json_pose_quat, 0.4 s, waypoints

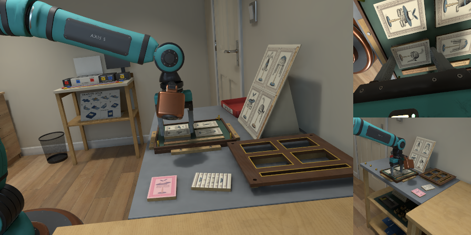R 676 130 37, 0 0 -100, 99 16 0, 80. Camera 801 -584 293, -16 95 -28, 99 14 -11
{"arm": {"position": [0.676, 0.130, 0.037], "rotation": [0.000, -0.648, -0.761, 0.002], "gripper": 0.080}}

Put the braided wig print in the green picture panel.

{"arm": {"position": [0.675, 0.129, 0.031], "rotation": [0.003, -0.652, -0.758, -0.001], "gripper": 0.074}}
